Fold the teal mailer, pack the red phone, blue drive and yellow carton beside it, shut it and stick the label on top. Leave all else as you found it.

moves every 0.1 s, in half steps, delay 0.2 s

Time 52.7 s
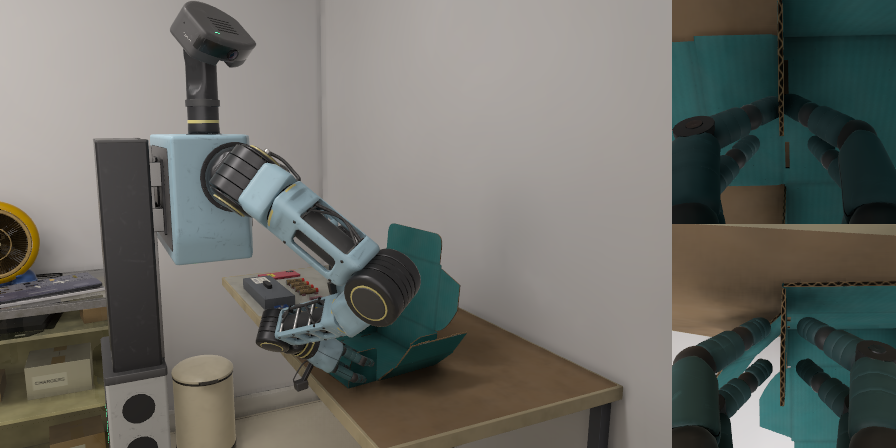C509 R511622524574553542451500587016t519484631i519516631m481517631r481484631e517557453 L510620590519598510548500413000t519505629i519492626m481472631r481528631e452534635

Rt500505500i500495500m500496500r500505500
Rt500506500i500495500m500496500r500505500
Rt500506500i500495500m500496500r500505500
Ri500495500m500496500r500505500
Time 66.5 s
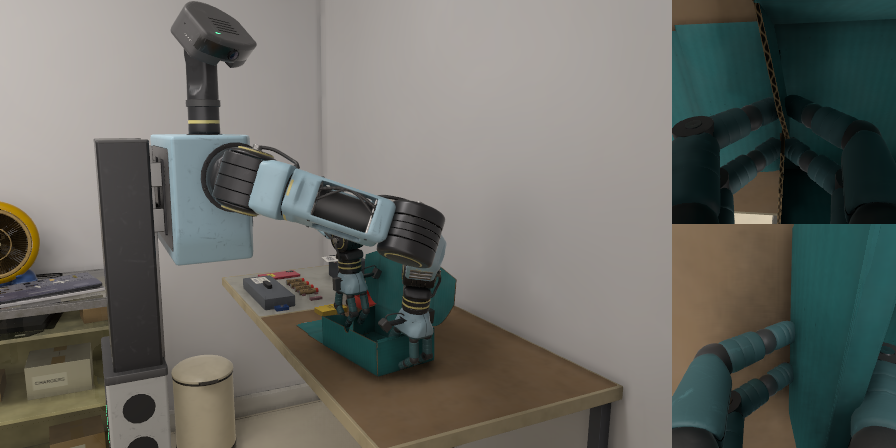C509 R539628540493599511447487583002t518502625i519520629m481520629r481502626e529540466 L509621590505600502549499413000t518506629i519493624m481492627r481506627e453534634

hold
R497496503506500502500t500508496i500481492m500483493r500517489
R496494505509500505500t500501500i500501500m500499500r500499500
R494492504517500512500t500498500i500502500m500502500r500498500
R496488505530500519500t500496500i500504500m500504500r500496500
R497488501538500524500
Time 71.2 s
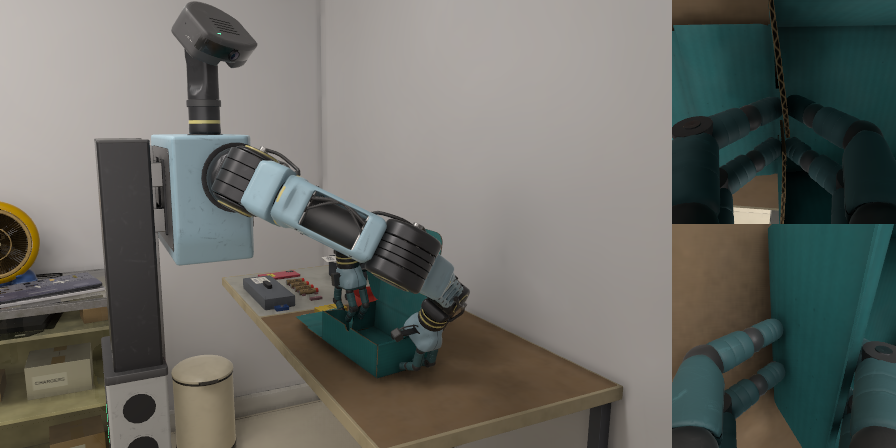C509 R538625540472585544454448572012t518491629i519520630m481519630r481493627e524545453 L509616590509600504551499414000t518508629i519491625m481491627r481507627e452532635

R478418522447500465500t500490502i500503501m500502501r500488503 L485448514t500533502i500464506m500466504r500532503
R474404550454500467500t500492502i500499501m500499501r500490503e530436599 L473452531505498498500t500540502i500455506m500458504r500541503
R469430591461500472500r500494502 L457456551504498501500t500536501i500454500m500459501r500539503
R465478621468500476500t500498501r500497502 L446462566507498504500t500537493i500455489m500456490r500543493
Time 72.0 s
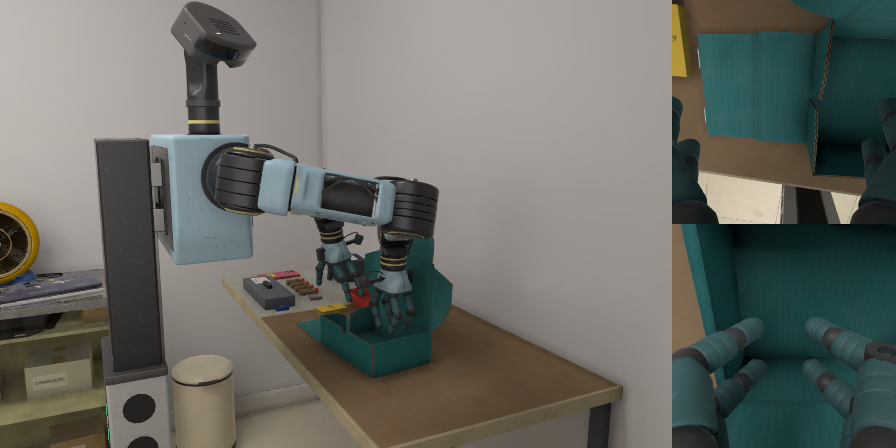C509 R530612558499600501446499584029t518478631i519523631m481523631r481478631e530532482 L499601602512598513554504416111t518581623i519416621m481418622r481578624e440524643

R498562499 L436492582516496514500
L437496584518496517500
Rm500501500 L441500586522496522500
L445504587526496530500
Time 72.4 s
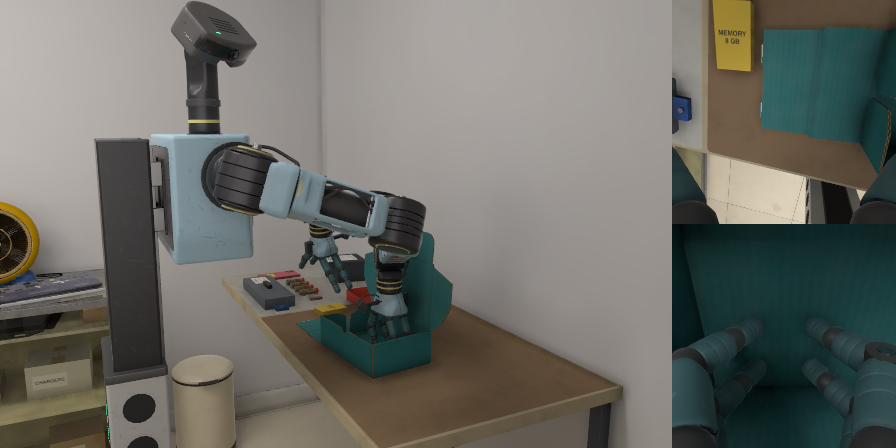C509 R529626561500600500446500584030t518477631i519523631m481523631r481477631e526541491 L489600616505598521555515418111t518594613i519406613m481407614r481594613e429521647

L449506586529496538500
L454508584531496540500
L458512579533498541500e538500494
L461520571531498538500
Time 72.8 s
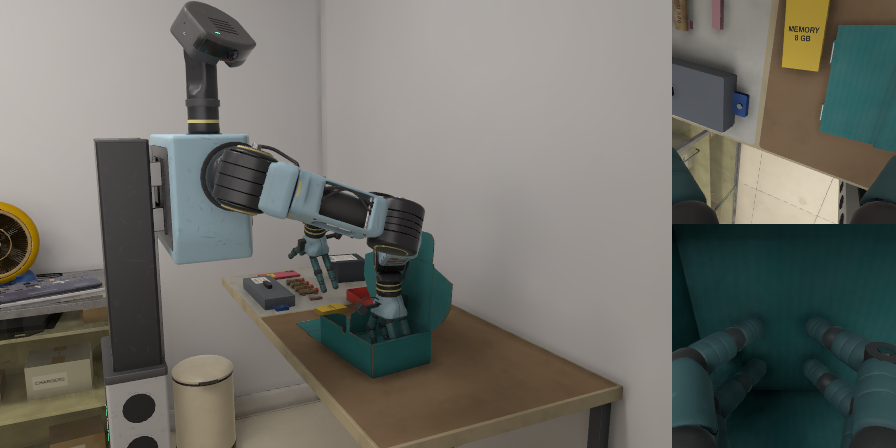C509 R529627561500600500446500584030t518477631i519523631m481523631r481477631e525541491 L480600631489593534553535422111t518594613i519406613m481407614r481595613e424521648

L470532555524498529500
L478542539515498518500
L487546521
L493540508
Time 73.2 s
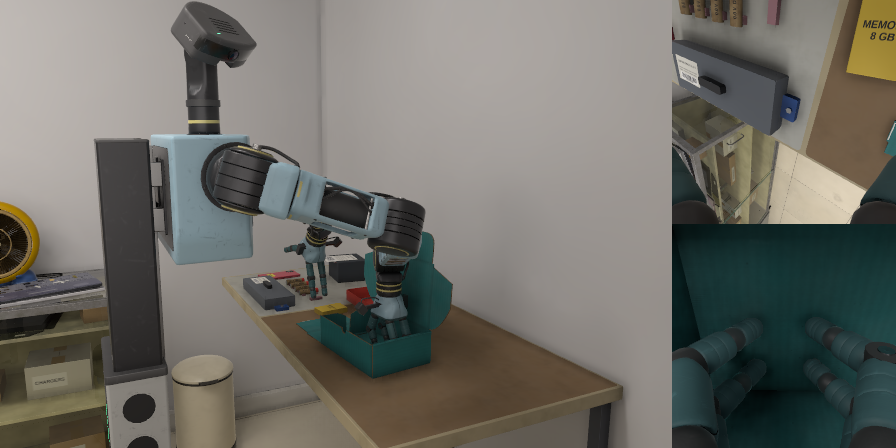C509 R529627561500600500446500584030t518477631i519523631m481523631r481477631e525541491 L474604643471583547545556430111t518594613i519406613m481407614r481595613e429522647

L496526501502500501500
hold
hold
hold
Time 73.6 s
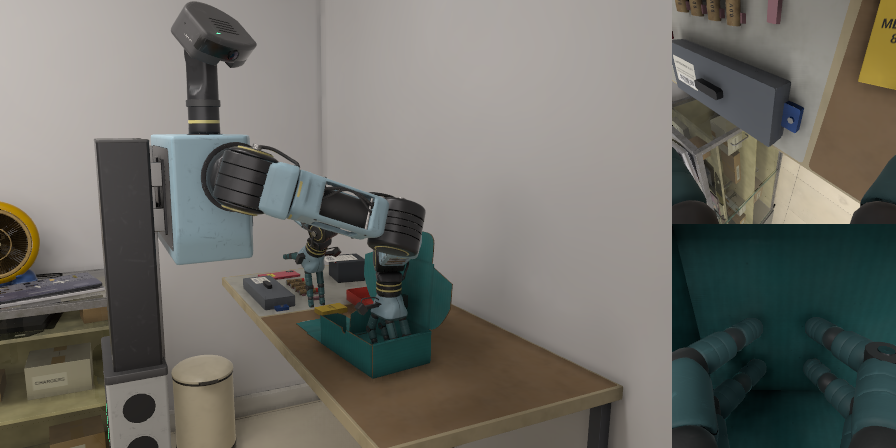C509 R529627561500600500446500584030t518477631i519523631m481523631r481477631e525541491 L473610645468581549544558432111t518594613i519406613m481407614r481595613e432524646

hold
hold
hold
R499498496 L500498494
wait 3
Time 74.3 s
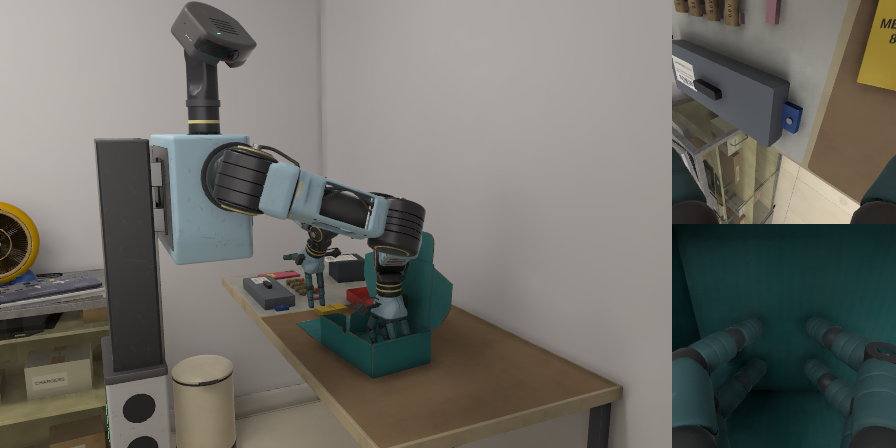C509 R529627561500600500446500584030t518477631i519523631m481523631r481477631e525541491 L473610645469581549544558432111t518594613i519406613m481407614r481595613e432525646

hold
R496514494500504500500
R494526494500508500500
R494524492
R497518490 L499498497
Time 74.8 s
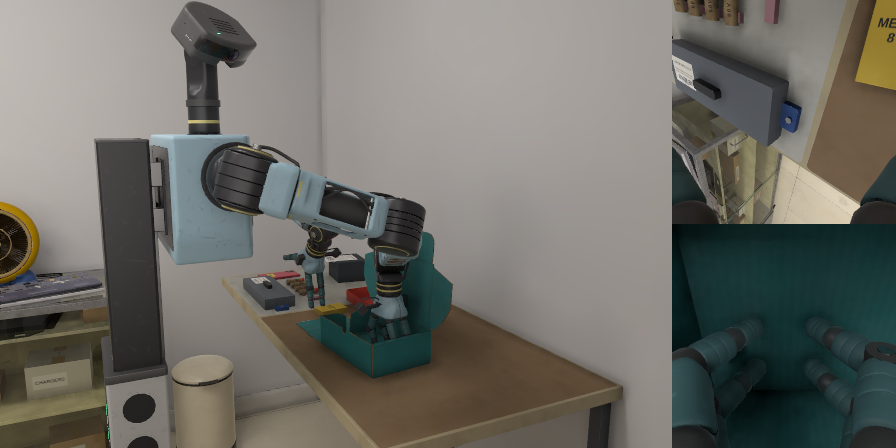C509 R529627561500600500446500584030t518477631i519523631m481523631r481477631e526542490 L473610645469581549544558432111t518594613i519406613m481407614r481595613e432525646

R500518487
R504516482m500499501e502500494
R508516477i500500501r500498501
R509516474
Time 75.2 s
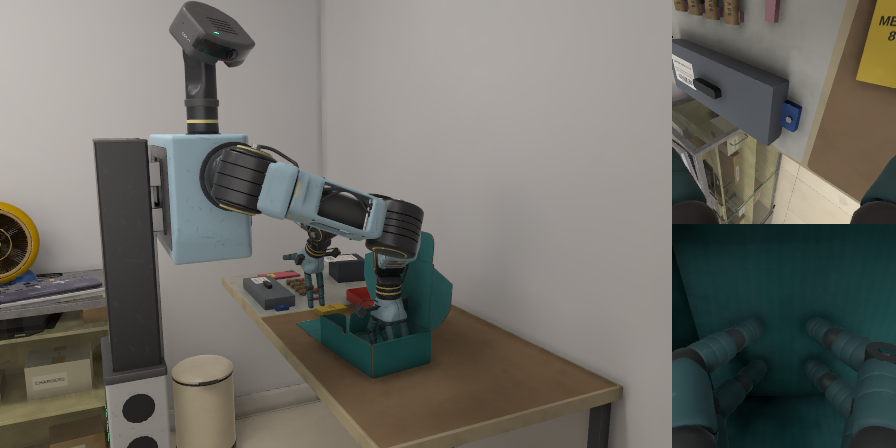C509 R529628561501600500449500586029t518477630i519523630m481524631r481478631e525542490 L473610645469581549544558432111t518594613i519406613m481407614r481595613e432525646

R510516472t501497501m500496500
R511518474i500496500r500496500
Rm500494499r500496501
R505518487t500496501i500496500
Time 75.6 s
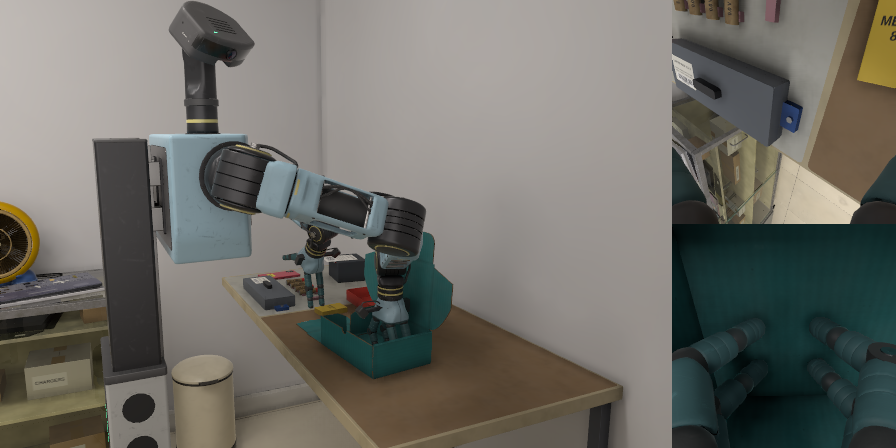C509 R530628558500600502449499586031t518479630i519526631m481527632r481479631e526541488 L473610645469581549544558432111t518594613i519406613m481407614r481595613e432525646

Rt500496502i500496500m500496500r500496501
hold
Rt500495502i500496500m500498500
Rm500499500
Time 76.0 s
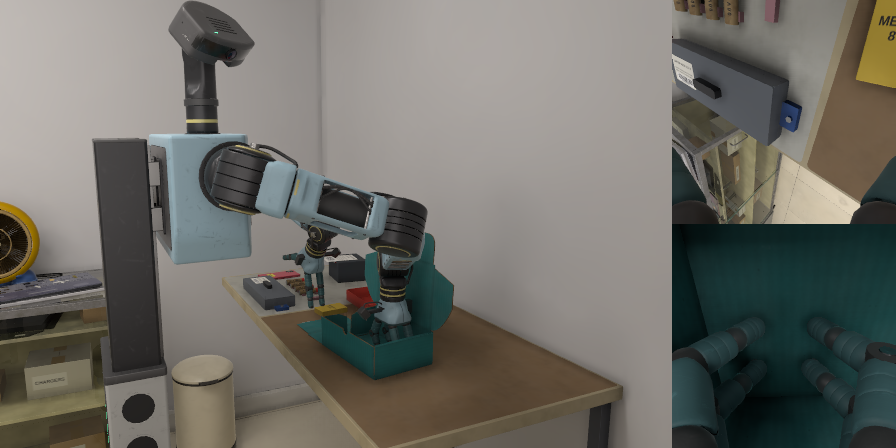C509 R531628557500600501449499586029t519479630i519524631m481522631r481478631e526541487 L473610645469581549544558432111t518594613i519406613m481407614r481595613e432525646

R501518492r500497501 L503512499502502501500
R499518496t500494502i500496500 L508534503500506500500
R497516497 L509550503500508500500
R496516499i500496500m500501500 L510552501
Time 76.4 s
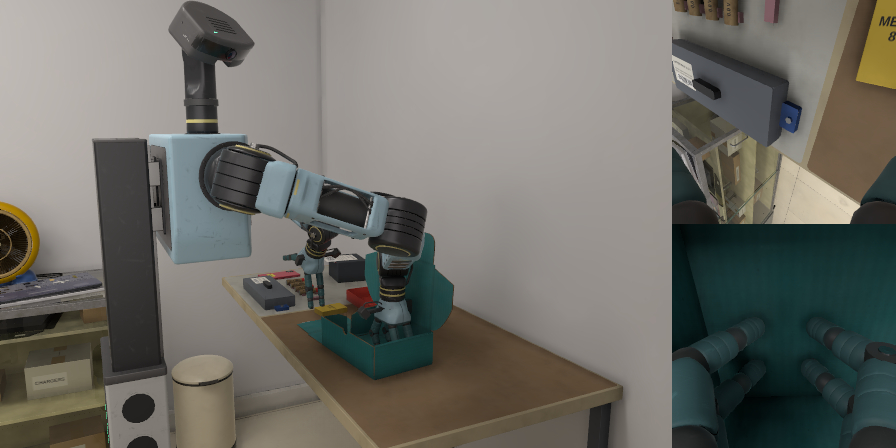C509 R531628557500600500449500586029t519478631i519524631m481521631r481477631e526541487 L473611645469581550543559432111t518594613i519406613m481407614r481595613e433525646

R496516499i500496500m500501500 L508540496
Rt499495501m500502500 L509524486
L511510480
Ri500498500m500502500r500500501
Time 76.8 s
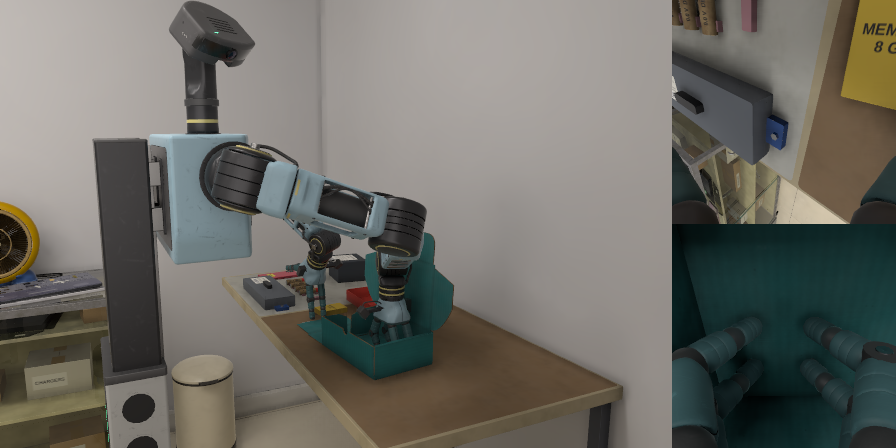C509 R531628558500600500449500586029t519476631i519522631m481521631r481475631e526541488 L474619645470581551541559430111t518594613i519406613m481407614r481595613e436528644

Ri500499500r500501501 L504504493495500496500
L499510502484500490500t501501498r500501498
Rt499498501i500500501r500502500 L496516507475500485500r500502497
Ri500501501r500503500 L492522510469500481500t501503497
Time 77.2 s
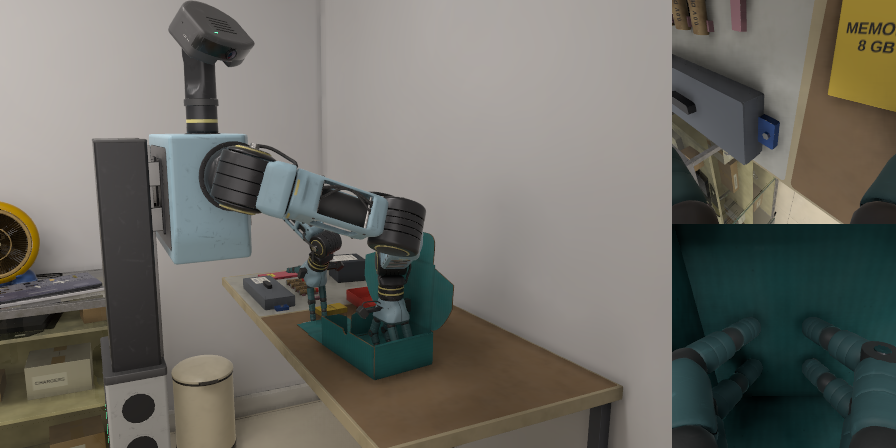C509 R530628558501600500449501586029t519475631i519521631m481523631r481474632e526541489 L475620644471582549542557429111t518593615i519406613m481407614r481593615e437529644

Rt500498501 L492524510465500479500t500504496r500503496
R499518496t500498501r500504500 L492524510463500477500t500504497r500504497
Ri500502500 L496518505465500478500t500504497r500504497
Rt500499500r500505500 L502508501469500479500t500504496
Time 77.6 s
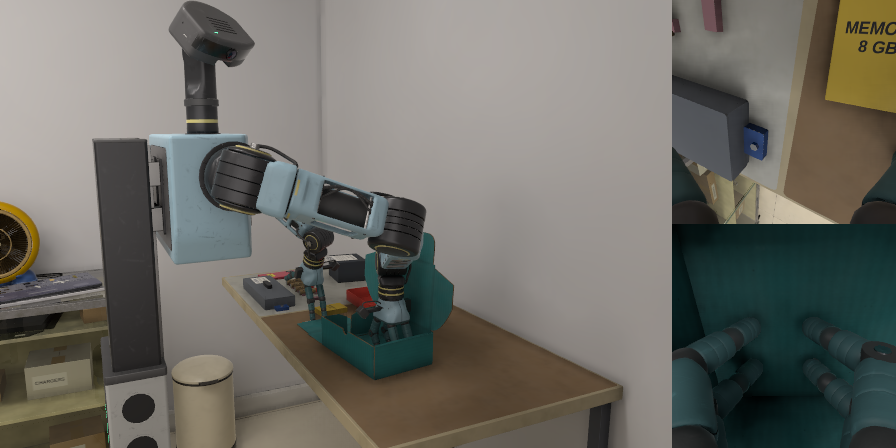C509 R530628558500600500450501586029t518476631i519521631m481523631r481475632e526541488 L474624645480592533547539421111t519592615i519406613m481407614r481590616e428528646

L506492494476500483500
Ri500503500 L511476487483500488500t499505495r500503497
Ri500503501r500506499 L517464476486500491500t499506494r500504496
Rt500500501 L522458467490500492500t499507493r500505494
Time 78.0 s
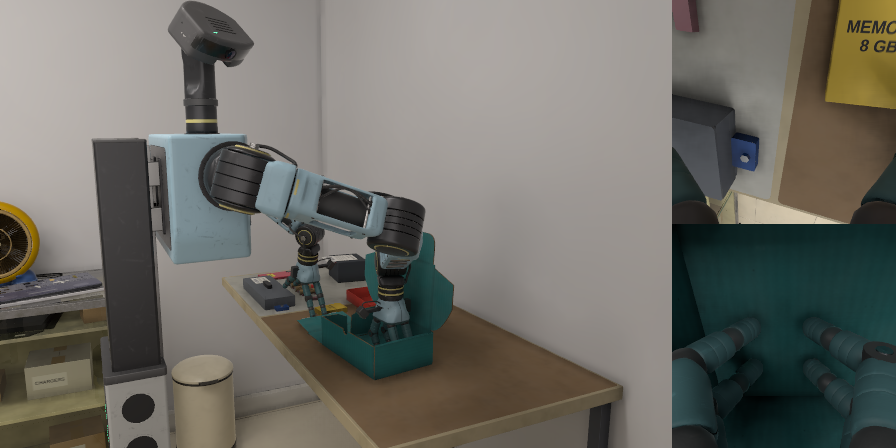C509 R530628558501600499449501586029t519476631i519521631m481523631r481475632e526541489 L474626646490598517550520416111t519591615i519406613m481407614r481591616e420528648

Ri500504502r500507500 L515466474493500496500r500506494
Rt500503500i500498500m500497500r500506499 L504486495500500500500t499508491r500507493
Rt500507498i500493498m500491498r500508497 L490514516508500507500t499508491r500507493
Rt500508498i500491498m500489498r500508497 L484538528519500513500r500506494
